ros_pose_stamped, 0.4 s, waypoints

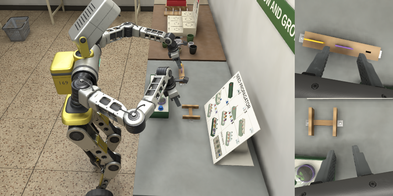R 506 -158 173, 37 4 -93, 12 -99 0, 32. L 603 308 91, 38 -5 -93, -14 -99 0, 53. Base. Camera 292 -1135 1065, 4 75 -66, 100 -7 -2
right_pose: {position: {x: 0.5063, y: -0.1583, z: 0.1730}, orientation: {x: -0.980, y: -0.059, z: -0.190, w: 0.011}}
right_gripper: {position: 0.0317}
left_pose: {position: {x: 0.6032, y: 0.3076, z: 0.0911}, orientation: {x: 0.979, y: -0.067, z: 0.193, w: 0.015}}
left_gripper: {position: 0.0529}
base: {forward: 0.0000, left: 0.0000, turn_left: 0.000}

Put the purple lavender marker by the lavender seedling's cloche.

left_pose: {position: {x: 0.6197, y: 0.3044, z: 0.0487}, orientation: {x: 0.980, y: -0.067, z: 0.187, w: 0.013}}
base: {forward: 0.0002, left: 0.0000, turn_left: 0.000}
